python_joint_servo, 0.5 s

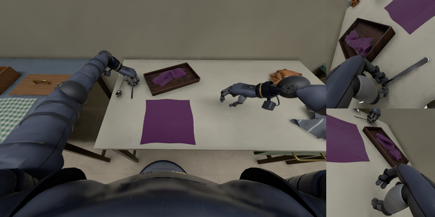R joints 80 89 -92 118 101 -40 -25, 445 -326 953, 6 6 -100, 70 71 9, 30, tips 15 24 124, 24 69 125, 6 69 125, -10 40 66, -21 39 60. L joints 70 20 -64 27 103 -78 -88, 669 208 855, 0 -1 -100, -7 100 -1, 11, tips 15 -31 124, 24 -53 126, 7 -60 126, -10 -40 66, -22 -39 59. Torso joints 703. Base. Head 0 57. Camera 120 0 1401, 54 0 -84, 0 -100 0
right.servo_j([1.394, 1.550, -1.606, 2.055, 1.756, -0.694, -0.436])
right.gripper.move(0.030)
right.move_thumb(0.015, 0.024, 0.124)
right.move_index(0.024, 0.069, 0.125)
right.move_middle(0.006, 0.069, 0.125)
right.move_ring(-0.010, 0.040, 0.066)
right.move_little(-0.021, 0.039, 0.060)
left.servo_j([1.221, 0.351, -1.117, 0.475, 1.793, -1.362, -1.544])
left.gripper.move(0.011)
left.move_thumb(0.015, -0.031, 0.124)
left.move_index(0.024, -0.053, 0.126)
left.move_middle(0.007, -0.060, 0.126)
left.move_ring(-0.010, -0.040, 0.066)
left.move_little(-0.022, -0.039, 0.059)
torso.move(0.703)
base.move(0.000, 0.000, 0.000)
head.move(0.000, 1.001)

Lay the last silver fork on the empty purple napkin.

right.move_thumb(0.015, 0.025, 0.124)
right.move_index(0.024, 0.068, 0.125)
left.gripper.move(0.000)
left.move_thumb(0.016, -0.038, 0.123)
left.move_index(0.023, -0.053, 0.124)
left.move_middle(0.007, -0.056, 0.124)
left.move_ring(-0.010, -0.040, 0.061)
left.move_little(-0.021, -0.040, 0.055)
